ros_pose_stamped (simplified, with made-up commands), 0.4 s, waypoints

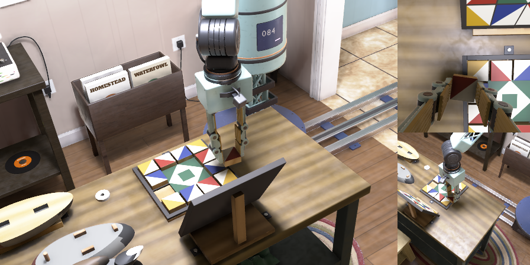R 679 -533 89, -1 2 -100, -16 -99 -2, 47. Camera 1565 -1041 944, -71 34 -61, 49 87 -9
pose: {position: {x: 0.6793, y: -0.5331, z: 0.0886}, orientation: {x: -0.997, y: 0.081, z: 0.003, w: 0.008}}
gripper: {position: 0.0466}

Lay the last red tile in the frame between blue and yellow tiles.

pose: {position: {x: 0.6575, y: -0.6880, z: 0.0824}, orientation: {x: -1.000, y: 0.026, z: 0.004, w: 0.001}}
gripper: {position: 0.0411}
